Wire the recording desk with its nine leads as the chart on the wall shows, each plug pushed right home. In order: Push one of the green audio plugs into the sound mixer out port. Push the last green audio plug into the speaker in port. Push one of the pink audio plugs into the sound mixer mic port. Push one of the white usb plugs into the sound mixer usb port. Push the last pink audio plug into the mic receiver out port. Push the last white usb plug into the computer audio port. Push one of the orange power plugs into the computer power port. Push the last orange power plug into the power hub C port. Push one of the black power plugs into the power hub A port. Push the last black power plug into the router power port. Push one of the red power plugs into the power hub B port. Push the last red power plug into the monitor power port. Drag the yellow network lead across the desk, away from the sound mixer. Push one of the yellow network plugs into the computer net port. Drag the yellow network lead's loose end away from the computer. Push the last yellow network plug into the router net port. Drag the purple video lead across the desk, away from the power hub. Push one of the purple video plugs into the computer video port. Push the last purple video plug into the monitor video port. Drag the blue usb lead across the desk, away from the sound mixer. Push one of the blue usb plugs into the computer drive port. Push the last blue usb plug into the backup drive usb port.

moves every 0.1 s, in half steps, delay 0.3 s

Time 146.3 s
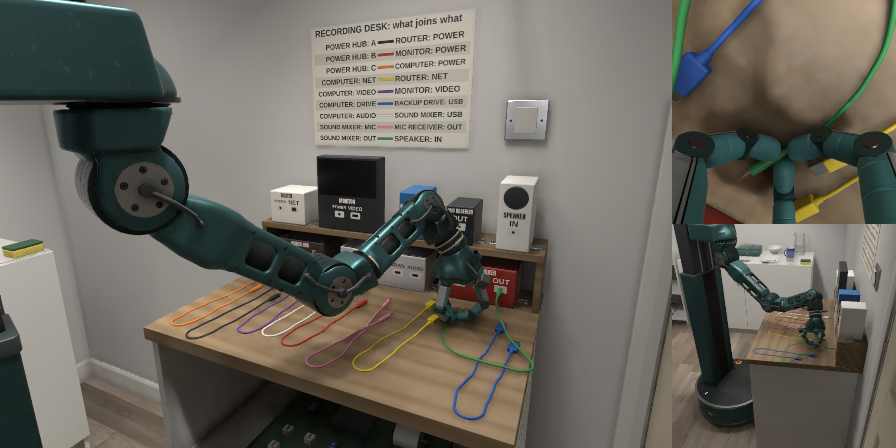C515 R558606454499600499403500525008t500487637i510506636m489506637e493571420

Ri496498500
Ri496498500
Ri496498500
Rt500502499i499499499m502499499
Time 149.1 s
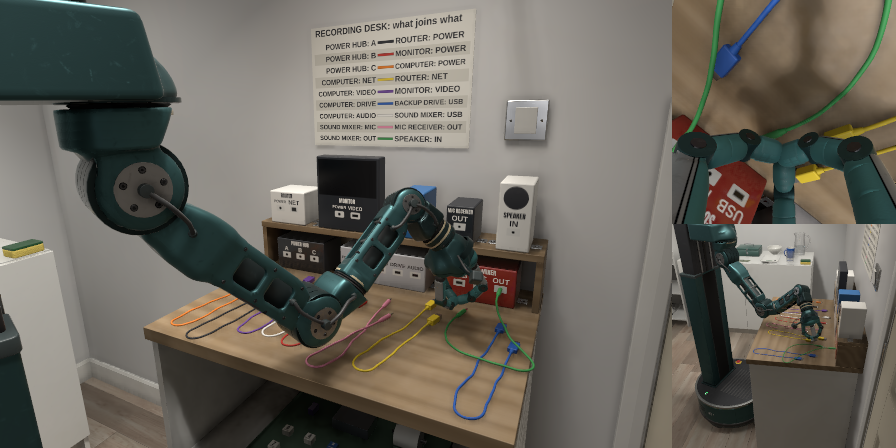C515 R558598455520596521405514527000t500490636i502501636m491505637e486581414

R498482520483500518500t500493500i511506501m493504500
R498482520479500520500t500493501i511507501
R496482519479500520500t500496501
R496480519480500518500
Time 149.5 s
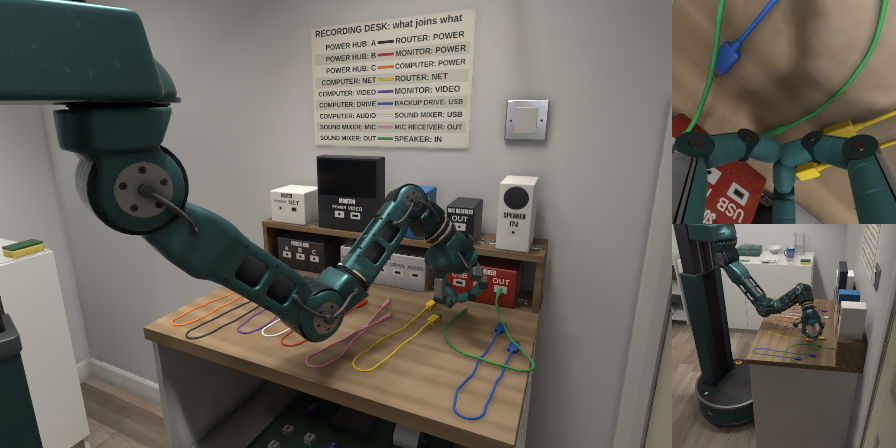C515 R558596456515598516404510526005t500487636i507504636m490506636e490575418

R496484514485500514500
hold
Rt500501500i499500500
hold
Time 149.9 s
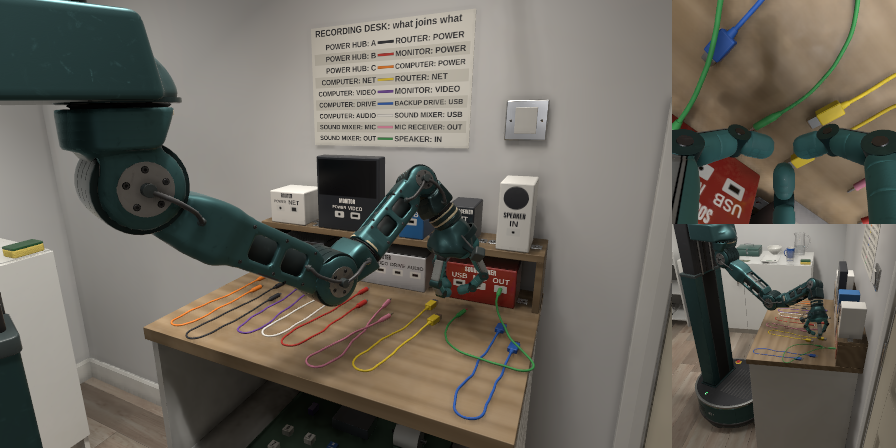C515 R557593459503600503403502525020t500482637i516509637m484509636e494566424

hold
R509516496500498500500
R521538492500494500500
R525554489500492500500
